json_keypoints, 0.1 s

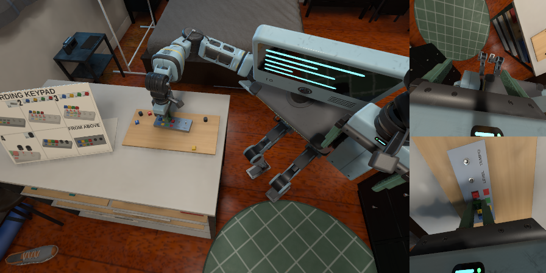R 539 -343 50, 1 -1 -100, 74 67 0, 17. L 353 248 373, 0 0 -100, 0 -100 0, 110. Base. Camera 693 236 766, -27 -47 -84, -83 56 -4
{"right": {"points": [537.9, -341.7, 170.2, 525.6, -355.1, 50.1, 553.2, -330.0, 50.3]}, "left": {"points": [353.0, 248.6, 492.8, 353.1, 183.5, 372.9, 353.1, 313.5, 372.8]}, "base": [0.0, 0.0, 0.000]}

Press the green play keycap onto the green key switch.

{"right": {"points": [539.4, -342.2, 169.7, 522.1, -358.5, 49.7, 557.1, -326.7, 49.6]}, "left": {"points": [354.5, 248.0, 492.8, 354.5, 183.0, 372.8, 354.6, 313.0, 372.8]}, "base": [0.1, 0.1, 0.000]}
